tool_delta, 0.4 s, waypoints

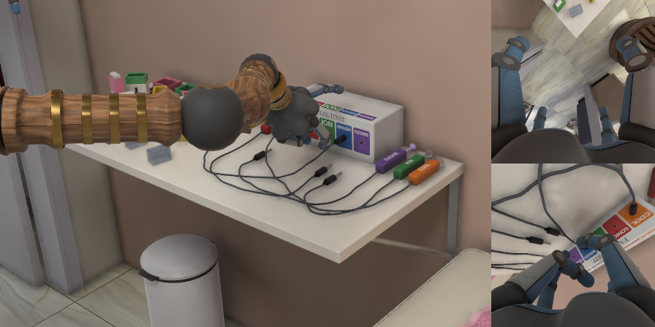R 98 822 1730, 41 80 45, 54 -60 59, 85, tips 0 35 122, 22 0 178, 0 139 161, -22 0 179. L -708 540 2120, 0 100 0, 72 0 -69, 195, tips 0 110 179, 110 0 179, 0 -110 179, -110 0 179. Base. Camera 1783, -3 45 89, 100 7 0

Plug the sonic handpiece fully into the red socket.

R475474511500500500501t500499499i500500499m500501499r501500499 L500500500500500500500 B500500500
